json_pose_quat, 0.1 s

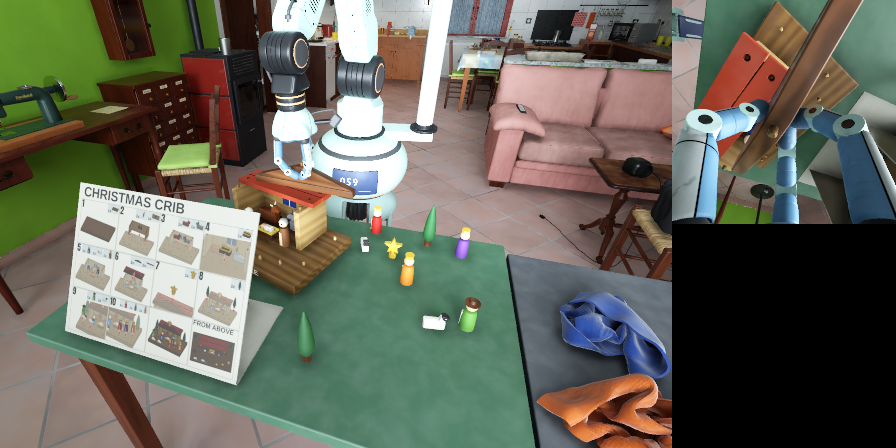R 375 -105 231, -5 5 -100, 96 -29 -6, 14, tips 0 -24 147, 9 7 143, -6 7 143. Base. Camera 1088 76 559, -84 -11 -54, -14 99 0
{"arm": {"position": [0.375, -0.105, 0.231], "rotation": [0.036, -0.803, -0.596, 0.005], "gripper": 0.014, "thumb": [0.000, -0.024, 0.147], "index": [0.009, 0.007, 0.143], "middle": [-0.006, 0.007, 0.143]}, "base": [0.000, 0.000, 0.000]}

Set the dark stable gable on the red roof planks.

{"arm": {"position": [0.359, -0.163, 0.233], "rotation": [0.034, -0.842, -0.538, 0.011], "gripper": 0.000, "thumb": [0.000, -0.012, 0.141], "index": [0.007, 0.002, 0.141], "middle": [-0.005, -0.002, 0.140]}}
